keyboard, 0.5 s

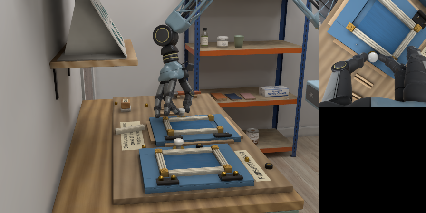R 75 431 1368, 20 93 -32, -76 -6 -65, 27, tips 0 -25 176, 30 101 175, 0 25 178, -30 95 176. Base. Camera 507, 0 30 95, 100 1 0

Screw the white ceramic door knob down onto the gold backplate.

> d2 f1 s2 i11 e1 j12 z9 thumb 0 -5 0 index 0 13 -9 middle 0 4 0 ring 0 20 -11
